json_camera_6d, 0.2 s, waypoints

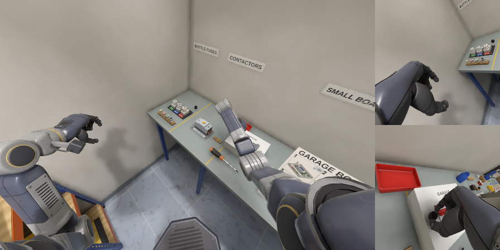R 303 45 797, 3 69 73, 100 2 -6, 12, tips 15 28 124, 15 65 125, 7 45 62, -10 43 56, -22 42 51. L -345 26 485, 0 33 94, 0 94 -33, 32, tips 15 -15 125, 15 -78 126, 7 -44 74, -10 -40 66, -22 -39 59. Base. Camera 724, 0 -67 -74
{"right": {"position": [0.303, 0.045, 0.797], "rotation": [0.054, -0.727, 0.685, 0.998, 0.020, -0.058], "gripper": 0.012, "thumb": [0.015, 0.028, 0.124], "index": [0.015, 0.065, 0.125], "middle": [0.007, 0.045, 0.062], "ring": [-0.010, 0.043, 0.056], "little": [-0.022, 0.042, 0.051]}, "left": {"position": [-0.345, 0.026, 0.485], "rotation": [1.000, 0.000, 0.001, 0.000, 0.943, -0.333], "gripper": 0.032, "thumb": [0.015, -0.015, 0.125], "index": [0.015, -0.078, 0.126], "middle": [0.007, -0.044, 0.074], "ring": [-0.010, -0.040, 0.066], "little": [-0.022, -0.039, 0.059]}, "base": [0.000, 0.000, 0.000]}

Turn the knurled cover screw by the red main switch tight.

{"right": {"position": [0.302, 0.046, 0.797], "rotation": [-0.338, -0.684, 0.646, 0.940, -0.272, 0.205], "gripper": 0.014, "thumb": [0.014, 0.027, 0.123], "index": [0.014, 0.066, 0.125], "middle": [0.007, 0.045, 0.064], "ring": [-0.010, 0.043, 0.057], "little": [-0.022, 0.041, 0.051]}, "left": {"position": [-0.345, 0.026, 0.485], "rotation": [1.000, 0.001, 0.001, 0.000, 0.943, -0.333], "gripper": 0.031, "thumb": [0.015, -0.015, 0.124], "index": [0.015, -0.078, 0.126], "middle": [0.007, -0.044, 0.074], "ring": [-0.010, -0.040, 0.066], "little": [-0.021, -0.039, 0.059]}, "base": [0.000, 0.000, 0.000]}
